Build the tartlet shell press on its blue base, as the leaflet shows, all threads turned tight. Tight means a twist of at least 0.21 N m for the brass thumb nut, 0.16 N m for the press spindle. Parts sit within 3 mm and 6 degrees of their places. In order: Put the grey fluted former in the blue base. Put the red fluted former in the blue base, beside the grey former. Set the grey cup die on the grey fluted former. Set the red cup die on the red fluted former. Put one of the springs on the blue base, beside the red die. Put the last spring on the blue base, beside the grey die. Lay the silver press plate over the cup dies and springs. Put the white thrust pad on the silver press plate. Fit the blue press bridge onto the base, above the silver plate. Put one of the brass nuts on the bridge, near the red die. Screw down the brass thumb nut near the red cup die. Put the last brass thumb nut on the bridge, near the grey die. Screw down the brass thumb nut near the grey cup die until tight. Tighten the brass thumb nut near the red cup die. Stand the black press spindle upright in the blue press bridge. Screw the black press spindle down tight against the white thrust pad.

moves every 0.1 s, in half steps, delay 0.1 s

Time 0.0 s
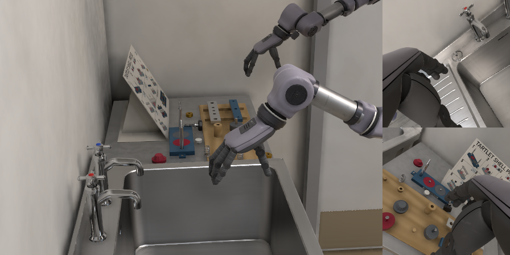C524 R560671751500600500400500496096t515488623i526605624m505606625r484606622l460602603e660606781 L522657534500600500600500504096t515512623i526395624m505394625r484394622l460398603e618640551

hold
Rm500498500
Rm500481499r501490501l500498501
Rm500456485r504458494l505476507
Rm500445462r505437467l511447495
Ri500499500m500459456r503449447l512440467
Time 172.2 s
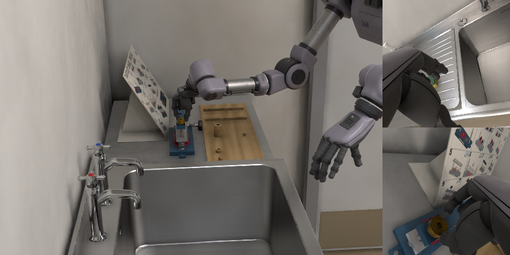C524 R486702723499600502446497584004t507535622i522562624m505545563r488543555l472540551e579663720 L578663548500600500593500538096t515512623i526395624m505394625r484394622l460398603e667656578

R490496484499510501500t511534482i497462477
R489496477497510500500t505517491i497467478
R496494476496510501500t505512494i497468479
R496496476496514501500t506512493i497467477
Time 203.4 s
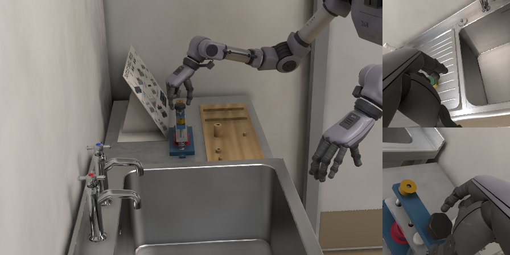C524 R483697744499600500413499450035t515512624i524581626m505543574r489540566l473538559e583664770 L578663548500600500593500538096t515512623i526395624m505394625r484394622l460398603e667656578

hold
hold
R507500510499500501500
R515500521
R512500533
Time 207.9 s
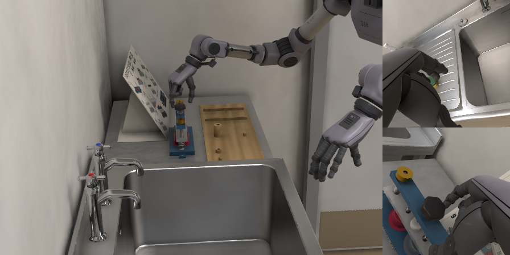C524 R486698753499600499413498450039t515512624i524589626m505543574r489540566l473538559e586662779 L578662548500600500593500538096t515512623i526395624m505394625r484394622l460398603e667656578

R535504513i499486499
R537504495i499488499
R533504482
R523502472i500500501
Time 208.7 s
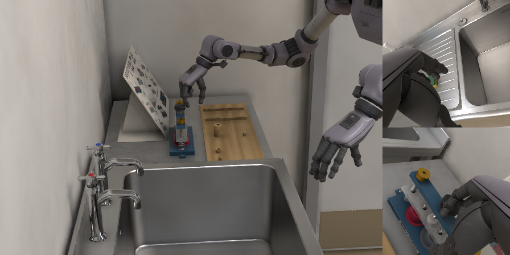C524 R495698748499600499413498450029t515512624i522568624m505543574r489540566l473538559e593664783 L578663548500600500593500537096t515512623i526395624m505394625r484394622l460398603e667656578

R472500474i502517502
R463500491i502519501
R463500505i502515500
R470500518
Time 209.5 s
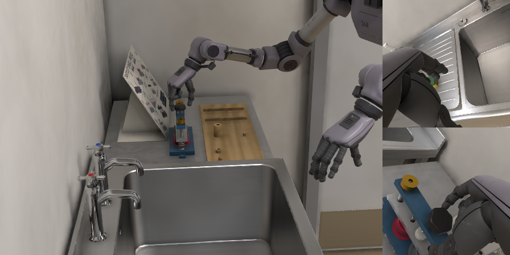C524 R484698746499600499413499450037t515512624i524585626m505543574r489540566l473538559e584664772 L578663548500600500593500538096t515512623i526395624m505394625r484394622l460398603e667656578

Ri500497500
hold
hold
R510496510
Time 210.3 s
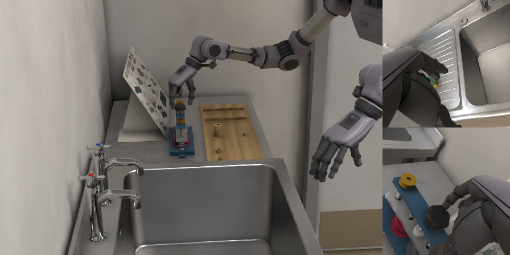C524 R485697750498600499413498451038t515512624i524587626m505543574r489540566l473538559e585663776 L578662548500600500593500538096t515512623i526395624m505394625r484394622l460398603e667656578

R521504536i499491500
R529504525i499489500
R534504512i499487500
R534504495i499490499
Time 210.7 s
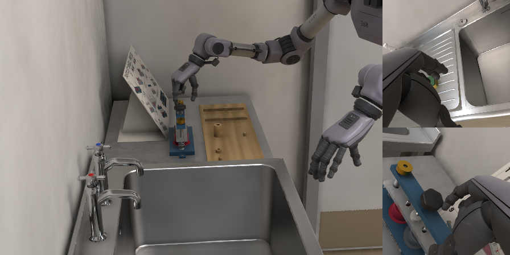C524 R489697756498600500413498452035t515512624i524581626m505543574r489540566l473538559e589661783 L578663548500600500593500537096t515512623i526395624m505394625r484394622l460398603e667656578

R530504482
R520502475i500499500
R513500468i500503501
R503500463i501506501
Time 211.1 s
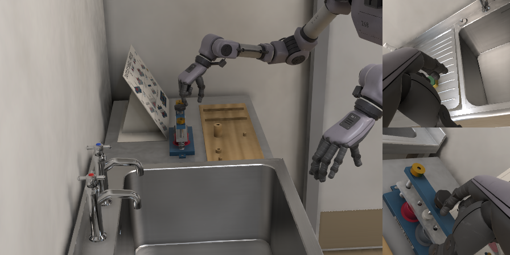C524 R495698751498600500413498451030t515512624i523571625m505543574r489540566l473538559e594663785 L578663548500600500593500537096t515512623i526395624m505394625r484394622l460398603e667656578

R494502462i501508501
R481502466i501511501
R472502474i502515501
R466500491500500500500i502517501
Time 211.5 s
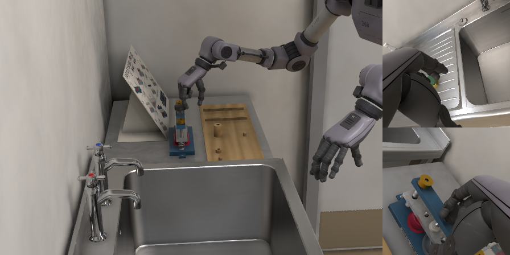C524 R493698744498600499413498450031t515512624i523572625m505543574r489540566l473538559e591666776 L578663548500600500593500538096t515512623i526395624m505394625r484394622l460398603e667656578

R463500505i502516501
R469500519i501509500
R477500525i500503500
R488500531i500495500
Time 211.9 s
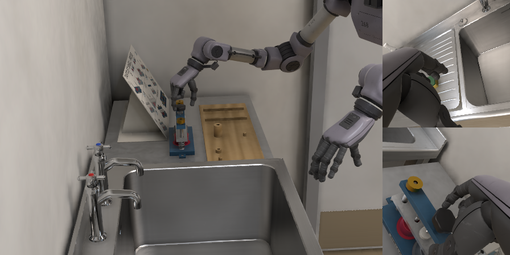C524 R486698747499600499413498451039t515512624i524589626m505543574r489540566l473538559e586664774 L578663548500600500593500538096t515512623i526395624m505394625r484394622l460398603e667656578

R495500535i499492500
R506502535i499491500
R518502533i499490500
R528502523i499488500
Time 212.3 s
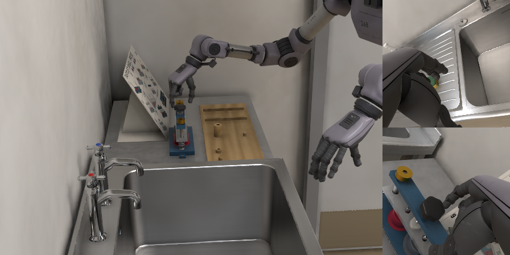C524 R486698753498600499413498451039t515512624i524588626m505543574r489540566l473538559e586662779 L578662548500600500593500538096t515512623i526395624m505394625r484394622l460398603e667656578

R535504510i499487500
R537504495i499489499
R533504482
R522502473i500499500
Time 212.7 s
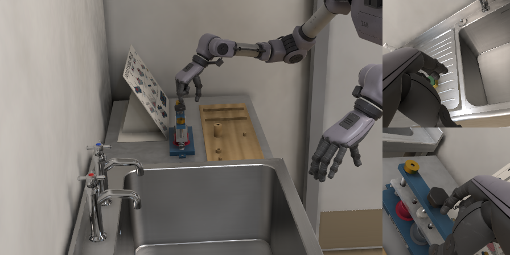C524 R493698754498600499413498451031t515512624i523574625m505543574r489540566l473538559e593661786 L578663548500600500593500538096t515512623i526395624m505394625r484394622l460398603e667656578

R512498469i501504501
R502500465i501507501
R494502462i501509501
R482502464i501513501
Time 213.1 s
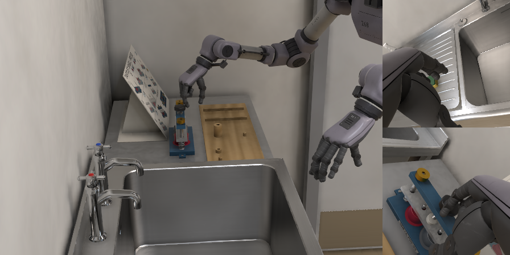C524 R495698747498600499413498451029t515512624i522569624m505543574r489540566l473538559e593665781 L578663548500600500593500537096t515512623i526395624m505394625r484394622l460398603e667656578

R472500474i502516501
R466500491i502518501
R463500505i502515500
R470500518
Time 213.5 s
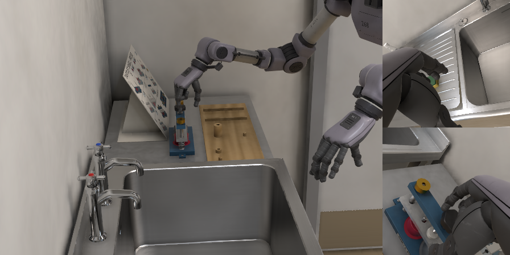C524 R488698744498600499413498450038t515512624i524587625m505543574r489540566l473538559e587665773 L578663548500600500593500538096t515512623i526395624m505394625r484394622l460398603e667656578

R477500519i500501500
R479500504i500494500
R479500487i499492500
R488500484
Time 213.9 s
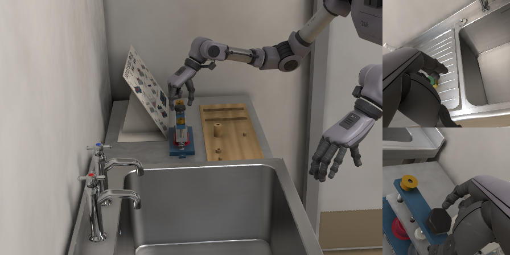C524 R484698746499600499413498451037t515512624i524585625m505543574r489540566l473538559e584664772 L578663548500600500593500538096t515512623i526395624m505394625r484394622l460398603e667656578

hold
hold
hold
R499500499500486500500
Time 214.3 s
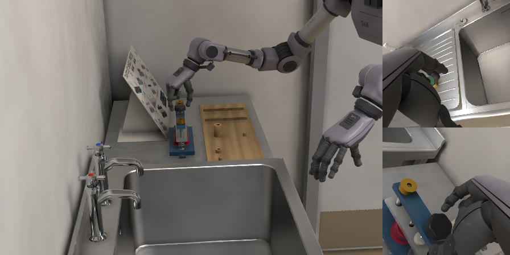C524 R483698744499600499413498451035t515512624i524581625m505543574r489540566l473538559e583664770 L578663548500600500593500538096t515512623i526395624m505394625r484394622l460398603e667656578

R499502499500468500500
R497500500500448500500
R497500500500434500500
R499498499500426500500
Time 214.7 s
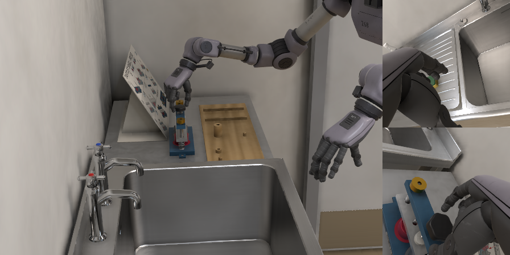C524 R483699744499600499437498423035t515512624i524581625m505543574r489540566l473538559e577659771 L578663548500600500593500538096t515512623i526395624m505394625r484394622l460398603e667656578

R499498499500424500500
R499500499500426500500
R497500497500428500500
R497500497501436499500
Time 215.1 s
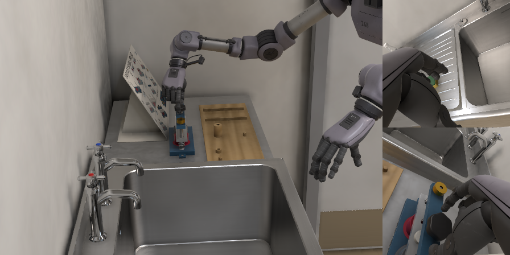C524 R482699744499600498488498401035t515512624i524581625m505543574r489540566l473538559e562647763 L578663548500600500593500538096t515512623i526395624m505394625r484394622l460398603e667656578

R500500497501446499500
R501500499500466500500
R503500500500484500500
hold
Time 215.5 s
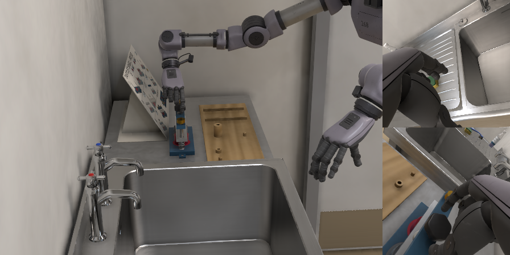C524 R482698743500600497516497401035t515512624i524581625m505543574r489540566l473538559e552634754 L578663548500600500593500537096t515512623i526395624m505394625r484394622l460398603e667656578

hold
Rt500498500
R500500500t500502500i500496500
Ri500495500
R501500499t500504500i500495500
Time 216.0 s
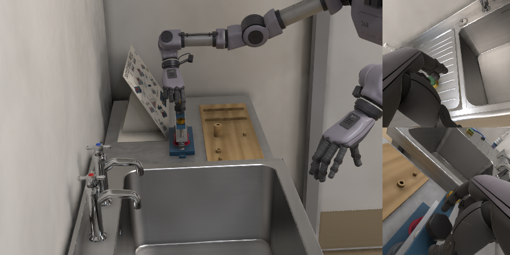C524 R483698743500600498516498401034t515512624i523579625m505543574r489540566l473538559e552634754 L578663548500600500593500538096t515512623i526395624m505394625r484394622l460398603e667656578

Rt500504500i500496500
Rt500504500i500496500
Rt500504500i500496500
Rt500504500i500496500
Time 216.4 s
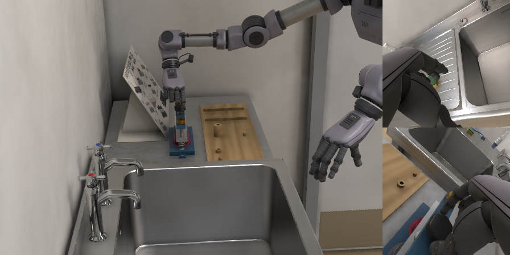C524 R483699743500600498516498401027t515517624i523573625m505543574r489540566l473538559e552635754 L578663548500600500593500538096t515512623i526395624m505394625r484394622l460398603e667656578

Rt500504500i500496500
Rt500503500i500497500
Rt501520496i498481495m500500498r500500498l500500499
Rt503537488i497466486m500500497r500500497l500500497
Rt505544482i497459479m500500497
Rm500500497r500500497
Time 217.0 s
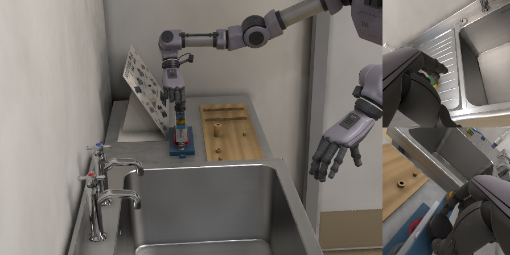C524 R483699743500600498516498401021t513521624i523570625m505543572r489540563l473538557e552635755 L578663548500600500593500538096t515512623i526395624m505394625r484394622l460398603e667656578

Rt507544481i496457478m500500497r500500497l500500498
Rm500500497l500500498
Rm500500497r500501497l500500498
Rm500500497l500501498
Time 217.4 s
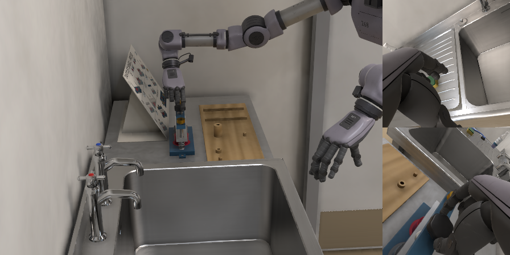C524 R483699743501600498516498401020t512522624i523571625m505544568r489540560l473538555e552635755 L578663548500600500593500537096t515512623i526395624m505394625r484394622l460398603e667656578

R497500500500508500500
R497500500501520501500t509543481m500500497r500501498l500501498
R497500500501536501500
R497500500500548500500
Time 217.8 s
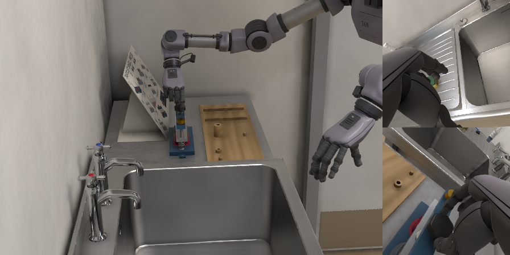C524 R483699744500600499501499400020t512523624i523572625m505544564r488542557l472539552e558643759 L578663548500600500593500537096t515512623i526395624m505394625r484394622l460398603e667656578

R497500500499554501500t509542482i496455477m500501498r500501499l500501499
R497500500499556501500
R499500499500556500500
R499500499500556500500
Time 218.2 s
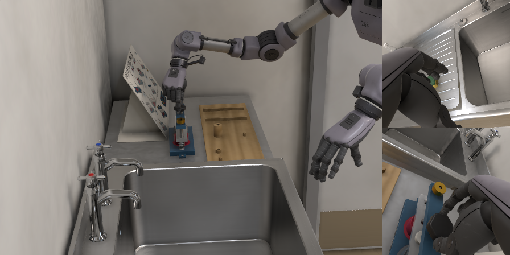C524 R483699744500600499461499408021t513522624i523571625m505545563r488543556l472540551e570654768 L578663548500600500593500538096t515512623i526395624m505394625r484394622l460398603e667656578

R499500499500554503500
R499500499500556503500t510543481
R499500499499556501500
R499500499500556500500
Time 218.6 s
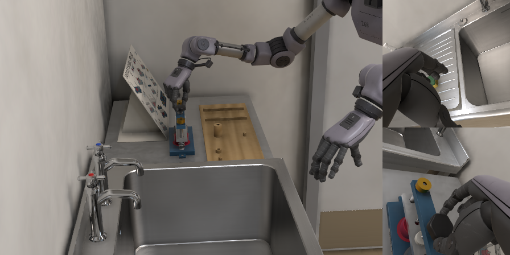C524 R483699744499600499427498431021t513522624i523571625m505545562r488543556l472540551e579661771 L578663548500600500593500538096t515512623i526395624m505394625r484394622l460398603e667656578

R499500499500556500500
R499500499500556500500
R499500499501556501500
R499500499501556501500
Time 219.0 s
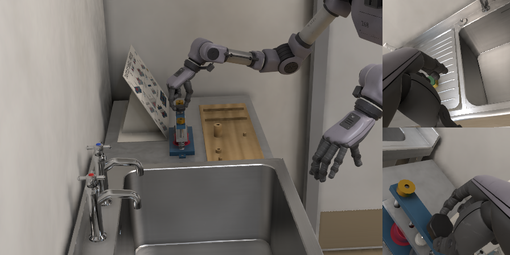C524 R483699744499600499405498467021t513522624i523571625m505545562r488543556l472540551e585667766 L578663548500600500593500538096t515512623i526395624m505394625r484394622l460398603e667656578

R499500499500554500500
R499500499500556500500
R499500499501556501500
R499500499503554500500
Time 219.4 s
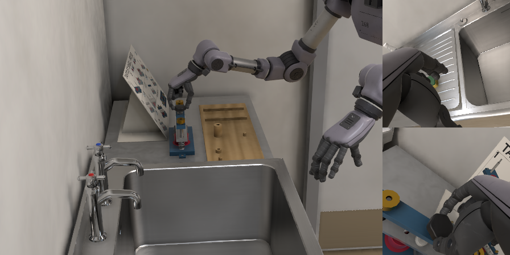C524 R484699744498600500400498508021t513522624i523571625m505545562r488543556l472540551e587670757 L578663548500600500593500538096t515512623i526395624m505394625r484394622l460398603e667656578

R499500499501550499500
R499500499500542500500
R499500499500536500500t511543481
R499500499501534499500
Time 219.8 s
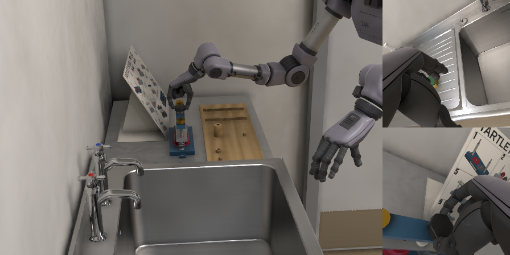C524 R484699744498600500408498540021t513522624i523571625m505545562r488543556l472540551e586671748 L578663548500600500593500538096t515512623i526395624m505394625r484394622l460398603e667656578

R499500499501534499500
R499500499500534500500
R499500499500534500500
R499500499501534499500
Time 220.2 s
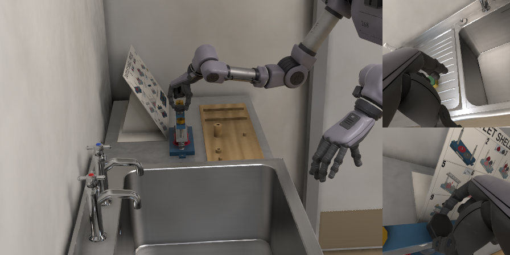C524 R484699744498600500420498560021t515522624i523571625m505545562r488543556l472540551e584670744 L578663548500600500593500538096t515512623i526395624m505394625r484394622l460398603e667656578

R499500499501534499500
R499500499500534500500
R499500499500536500500
R499500499501536499500
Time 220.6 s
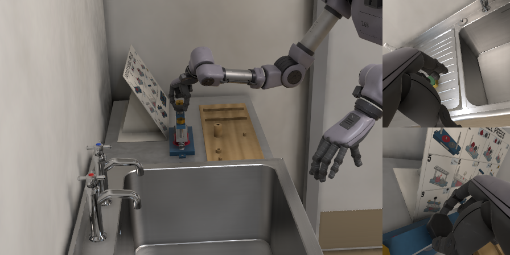C524 R484699744499600501441498581021t515522624i523571625m505545562r488543556l472540551e579666737 L578663548500600500593500538096t515512623i526395624m505394625r484394622l460398603e667656578

R499500499501534499500
R499500499500534500500
R499500499500536500500
R499500499501536499500
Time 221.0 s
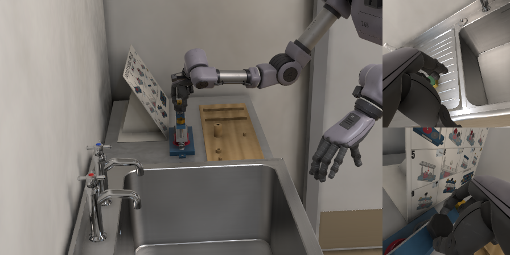C524 R484699744499600501460498592021t513522624i523571625m505545562r488543556l472540551e576664733 L578663548500600500593500538096t515512623i526395624m505394625r484394622l460398603e667656578

R499500499501534499500
R500500500500534500500
R500500500500530500500t513543481
R500500500499520499500
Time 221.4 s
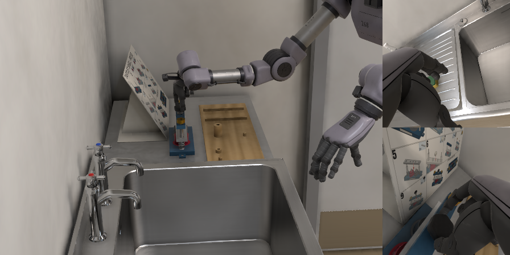C524 R484699743499600502486498599020t511523624i523571625m505545562r488543556l472540551e569657729 L578663548500600500593500538096t515512623i526395624m505394625r484394622l460398603e667656578

R500500500499514499500
R500500500500496500500
hold
Rt515543481
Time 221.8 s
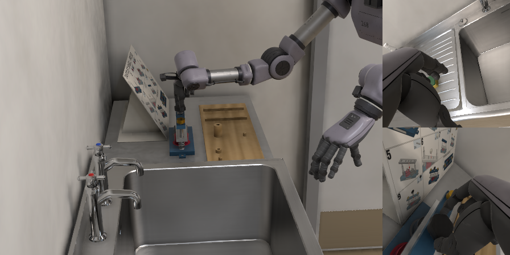C524 R484699743499600502487498599021t513523624i523572625m505545562r488543556l472540551e569657729 L578663548500600500593500538096t515512623i526395624m505394625r484394622l460398603e667656578

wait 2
Rt508528491i497470489
R497502500t501505499i499495499
Rt499500500i500501500
R500500500t501500500
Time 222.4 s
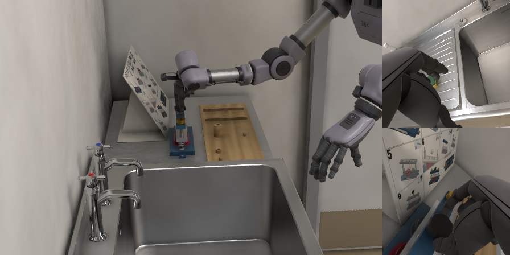C524 R484699744499600502487498599022t512521624i523572625m505545562r488543556l472540551e569657729 L578663548500600500593500538096t515512623i526395624m505394625r484394622l460398603e667656578

R501498499t501500500i500501500
R501494499t501500500
R500482500t501497500i500503500
R501468501t502492500i501508500m500499505r500498504l500499503
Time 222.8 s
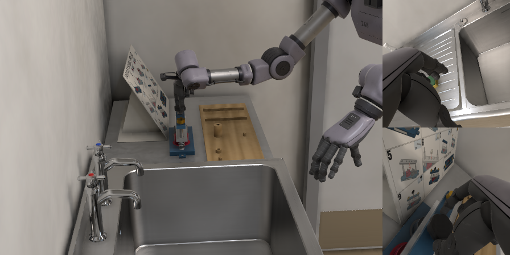C524 R484698743499600502487498599025t513520624i523574625m505545562r488543556l472540551e568656729 L578663548500600500593500538096t515512623i526395624m505394625r484394622l460398603e667656578

R508450506500494500500t502490500i501511500m500499506r500497506l500499504
R520440512500484500500t501490500i501511500m500500506r500497507l500499504
R532448519500474500500t501490500i501510500m500500506r500499505l500499504
R542462523501468499500t500490500i501510500m500500506r500500504l500499504
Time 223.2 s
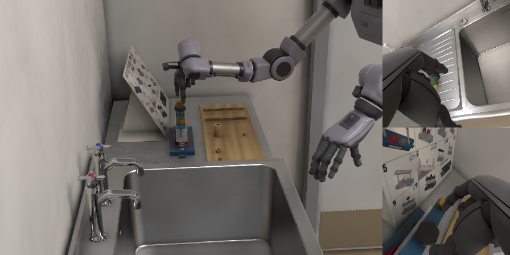C524 R487686745499600501479498598041t515509624i524586626m505544569r489540563l473539555e572661733 L578662548500600500593500537096t515512623i526395624m505394625r484394622l460398603e667656578

R546468528501466499500t500489500i501511500
R545468526500466500500t500490500i501510500l500499502
R541470525500468500500i500505500
R538474522499470499500
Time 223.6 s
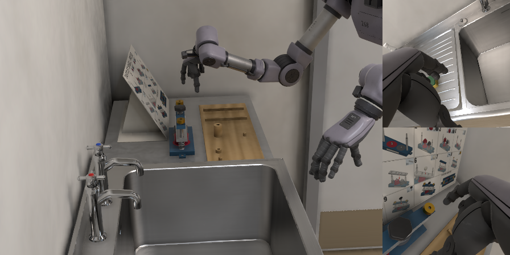C524 R497679751498600501455498589061t515496624i525600626m505544574r489540566l473538559e582668743 L578663548500600500593500537096t515512623i526395624m505394625r484394622l460398603e667656578

R529478516500478497500i500498500
R518486510501486499500i500498500
R507492504500492500500
hold
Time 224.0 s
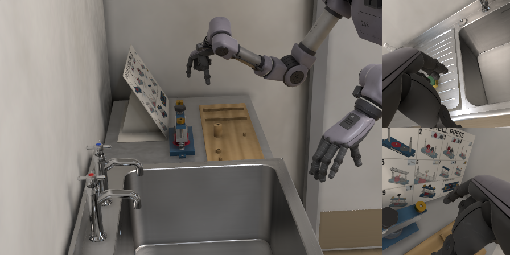C524 R502675754499600502442498582062t515494624i525599626m505544574r489540566l473537559e585670748 L578663548500600500593500538096t515512623i526395624m505394625r484394622l460398603e667656578

R500500500
hold
hold
hold
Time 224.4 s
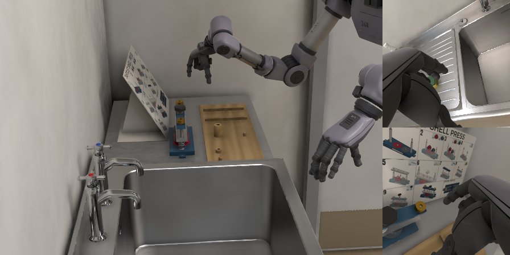C524 R502675754499600501441498581062t515494624i525598626m505544574r489540566l473537559e585670749 L578663548500600500593500538096t515512623i526395624m505394625r484394622l460398603e667656578

hold
hold
hold
hold
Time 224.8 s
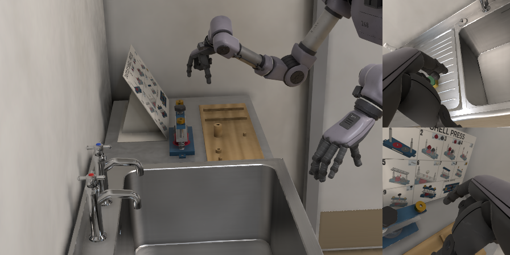C524 R502675754499600501441498581062t515494624i525598626m505544574r489540566l473537559e585670749 L578663548500600500593500538096t515512623i526395624m505394625r484394622l460398603e667656578

done
